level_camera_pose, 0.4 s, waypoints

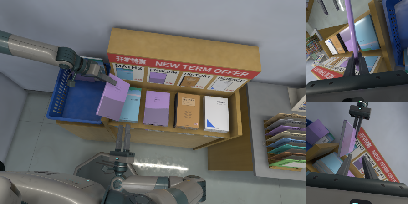R -61 932 199, 5 -10 99, 71 -70 -11, 40. L -127 872 411, 62 79 -1, -74 59 32, 12. Base. Camera 1248, 8 94 34, 100 -9 0
R485733300505490599571430489040 L468718353562579499426559532012 B500500500

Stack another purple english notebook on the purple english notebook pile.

R477731300509486599573434484040 L475717351568573505427567516000
